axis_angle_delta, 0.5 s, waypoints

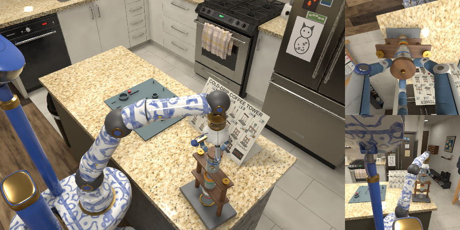R 440 -311 369, 7 -2 -100, 64 77 3, 53, tips 0 -33 146, 30 18 146, -30 18 146. Base. Camera -103 -701 1163, 48 55 -68, 76 -66 0

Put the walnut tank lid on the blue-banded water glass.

position: 0.0 0.0 -0.5; gripper: 6.0; thumb: 0.0 -0.5 0.0; index: 0.3 0.2 0.0; middle: -0.4 0.2 0.0
base: 0.0 0.0 0.0
